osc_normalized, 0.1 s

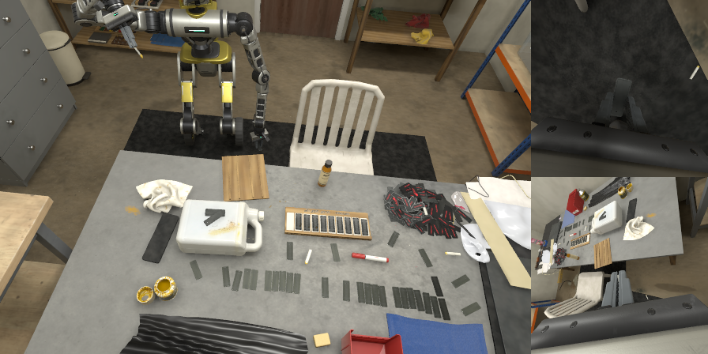R 461 -193 1134, 61 37 -70, 12 -91 -39, 1. L 167 315 231, 0 0 -100, 36 -93 0, 23. Base. Camera 1600 234 1848, -59 6 -81, 4 100 4

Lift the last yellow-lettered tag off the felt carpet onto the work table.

[0.000, 0.000, 0.000, 0.000, 0.000, 0.000, 1.00, 0.000, 0.000, 0.000, 0.000, 0.000, 0.000, 0.75, 0.002, 0.000, 0.000]
